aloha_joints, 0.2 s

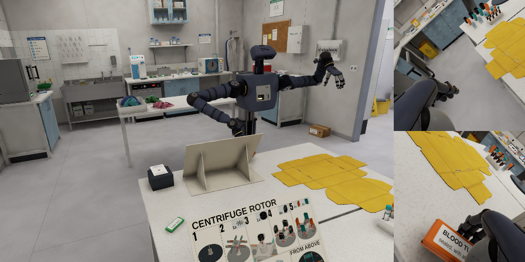R joints 61 84 -95 125 39 -31 42, 415 -309 42, 2 0 -100, 92 40 2, 41, tips 15 19 124, 21 75 125, 4 75 125, -13 75 122, -28 74 109. L joints -48 84 94 126 95 -98 31, 355 401 403, 0 0 -100, -100 0 0, 96, tips 15 12 123, 21 -106 124, 4 -106 125, -13 -107 122, -28 -104 102. Torso joints 724. Base. Camera 1648 -1074 726, -89 31 -34, 35 94 -5
[-0.830, 1.473, 1.646, 2.197, 1.667, -1.715, 0.536, 1.00, 0.015, 0.012, 0.123, 0.021, -0.106, 0.124, 0.004, -0.106, 0.125, -0.013, -0.107, 0.122, -0.028, -0.104, 0.102, 1.066, 1.468, -1.663, 2.174, 0.685, -0.547, 0.725, 0.43, 0.015, 0.019, 0.124, 0.021, 0.075, 0.125, 0.004, 0.075, 0.125, -0.013, 0.075, 0.122, -0.028, 0.074, 0.109, 0.724, 0.000, 0.000, 0.000]

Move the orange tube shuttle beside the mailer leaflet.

[-0.830, 1.472, 1.646, 2.197, 1.667, -1.715, 0.535, 1.00, 0.015, 0.012, 0.123, 0.021, -0.106, 0.124, 0.004, -0.106, 0.125, -0.013, -0.107, 0.122, -0.028, -0.104, 0.102, 1.035, 1.514, -1.641, 2.204, 0.560, -0.609, 0.950, 0.27, 0.014, 0.040, 0.119, 0.021, 0.065, 0.123, 0.004, 0.070, 0.124, -0.012, 0.071, 0.121, -0.028, 0.072, 0.109, 0.724, 0.000, 0.000, 0.000]
